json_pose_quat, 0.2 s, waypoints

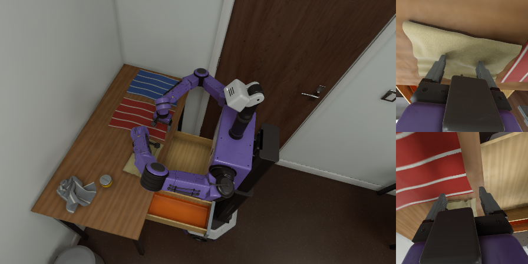R 438 -135 201, 0 0 -100, -99 11 0, 79. L 499 48 155, 0 0 -100, -13 -99 0, 74. Base. Camera 215 655 1365, 1 -58 -82, -97 -21 14
{"right": {"position": [0.438, -0.135, 0.201], "rotation": [0.001, -0.667, 0.745, -0.002], "gripper": 0.079}, "left": {"position": [0.499, 0.048, 0.155], "rotation": [0.002, 0.998, -0.063, 0.001], "gripper": 0.074}, "base": [0.000, 0.000, 0.000]}

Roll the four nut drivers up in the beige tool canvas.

{"left": {"position": [0.499, 0.048, 0.151]}}
